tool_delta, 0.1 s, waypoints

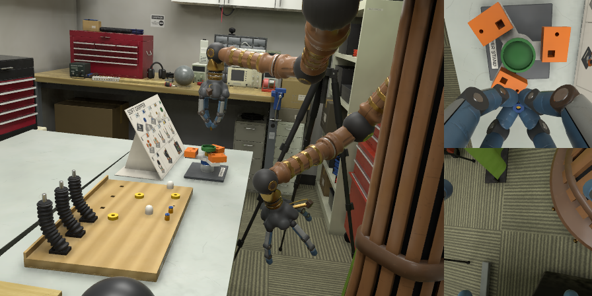R 289 691 1278, 42 85 30, -66 52 -54, 195, tips 0 -110 179, 109 0 179, 0 109 179, -109 0 179. L -16 365 1605, 0 100 -1, -81 -1 -58, 8, tips 0 14 178, 13 0 179, 0 -14 179, -14 0 179. Base. Camera 1311, 2 28 96, 100 -7 0

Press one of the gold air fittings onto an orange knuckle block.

R500500500500500500500i500500500m500500500r500500500 L482480511501499496492t500488493i481500488m500520488r521501487 B500499500
